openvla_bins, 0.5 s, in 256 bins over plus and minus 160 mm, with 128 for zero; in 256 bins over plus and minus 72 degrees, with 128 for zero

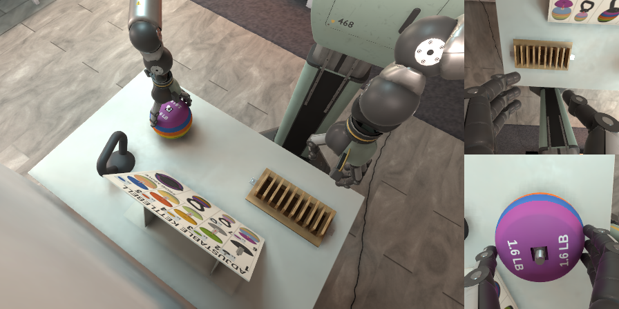R -213 -153 942, -7 43 90, 67 -65 36, 126, tips 0 -75 145, 23 65 147, 0 69 147, -23 66 147. L 217 22 610, -5 44 90, -81 -54 22, 60, tips 0 40 145, 23 -38 146, 0 -38 146, -23 -37 146. Base. Camera 899, 6 -44 -90

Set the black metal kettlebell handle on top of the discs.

129 121 114 128 128 128 254 128 122 125 128 138 126 128 135 126 128 138 126 128 128 128 128 128 128 122 128 128 128 128 128 128 128 128 128 128 128 128 128 128 128
